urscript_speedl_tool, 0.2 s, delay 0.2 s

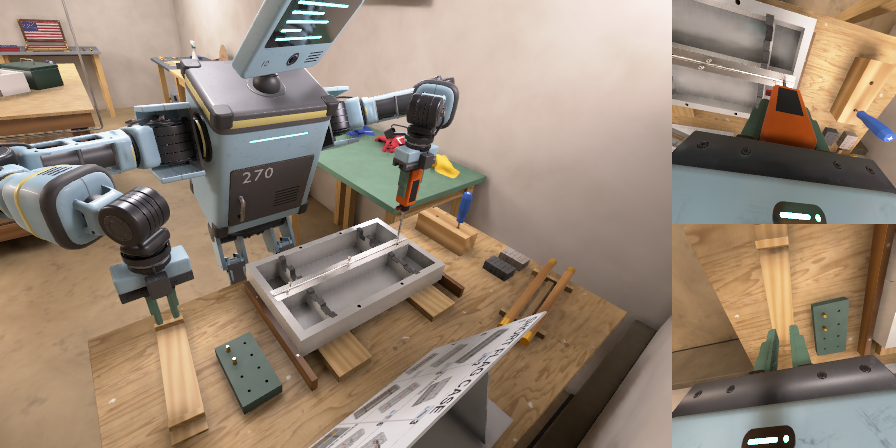R -280 485 424, 1 100 0, 81 0 59, 17. L 220 395 805, 0 100 0, 81 0 59, 42. Base. Camera 643, 3 54 84, 100 -6 0

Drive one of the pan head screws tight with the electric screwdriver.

speedl(in_tool([0.000, 0.000, 0.000, 0.00, 0.00, 0.00]), a=5) # right
rq_move(216) # right
speedl(in_tool([-0.001, 0.001, 0.005, 0.00, 0.00, 0.00]), a=5) # left
rq_move(181) # left
set_base([0.000, 0.000, 0.00])
